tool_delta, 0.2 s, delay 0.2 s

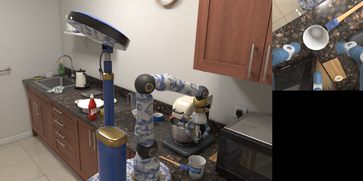R 336 626 1137, 0 100 -1, 27 1 96, 70, tips 0 -43 146, 37 22 146, -37 21 146. Base. Camera 871, 0 31 95, 100 -1 0

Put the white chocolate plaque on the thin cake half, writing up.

R486521512500500500499t500500500i500500501m500500500 B500497500
